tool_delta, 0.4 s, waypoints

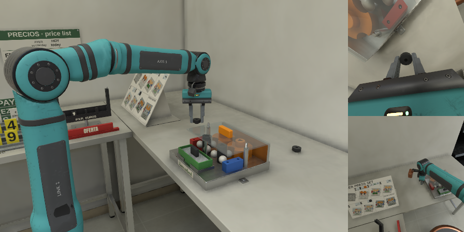R 83 347 980, 0 100 0, -100 0 6, 31. Camera 446, -1 32 95, 100 3 0

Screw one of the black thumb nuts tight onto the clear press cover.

R536478463499501437470
